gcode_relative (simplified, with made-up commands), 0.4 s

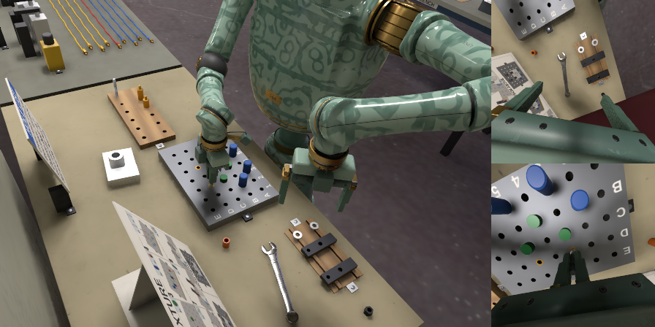R 389 25 923, 0 0 -100, 31 95 0, 8. L 387 333 1106, -1 1 -100, -65 76 1, 110. Base. Camera 871 563 1681, -54 -47 -69, -72 68 10

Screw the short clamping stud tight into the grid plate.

T1 G91 G1 X0.7 Y0.0 Z-0.1 A0.4 B0.0 C-36.7 S20.3
